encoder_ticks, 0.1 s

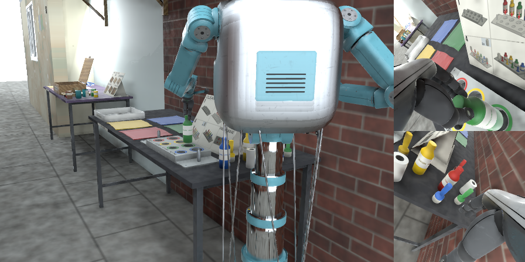R joints -34 35 -11 136 5 -57 26, 251 -240 178, 0 0 -100, 98 18 0, 96, tips 15 -12 123, 21 106 124, 4 106 125. L joints 39 19 -26 62 14 -59 27, 604 284 188, -1 0 -100, -98 -18 1, 19, tips 15 -28 124, 20 -61 125, 4 -64 124. Torso joints 513. Base. Camera -1239 293 532, 97 -3 -22, -3 -100 0
1663,2449,1922,3593,2109,1395,2341,96,15,-12,123,21,106,124,4,106,125,2488,2261,1754,2756,2204,1379,2358,19,15,-28,124,20,-61,125,4,-64,124,513,0,0,2048

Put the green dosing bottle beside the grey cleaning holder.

1662,2450,1922,3593,2110,1396,2341,96,15,-12,123,21,106,124,4,106,125,2490,2259,1753,2746,2202,1388,2357,4,17,-47,118,20,-47,120,4,-58,122,513,0,0,2048
